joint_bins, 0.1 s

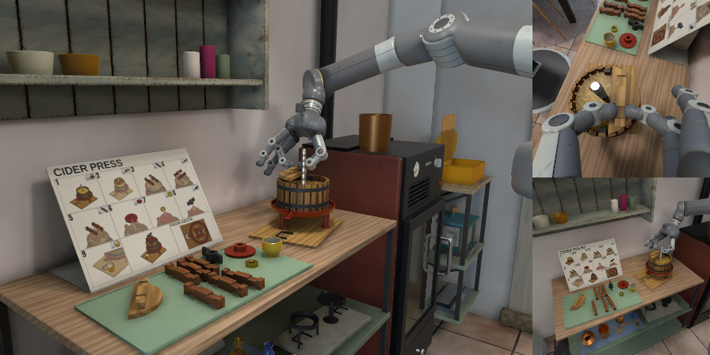R joints 30 73 45 49 -42 99 -53, 738 -15 162, -17 55 -82, 95 32 2, 8, tips 0 -18 159, 30 92 177, 0 14 161, -30 92 177. Torso joints 704. Camera -27 891 381, 68 -70 -20, -72 -70 0

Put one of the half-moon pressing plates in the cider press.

128 129 128 128 128 128 128 0 128 128 128 128 128 128 128 128 128 128 128 128 128
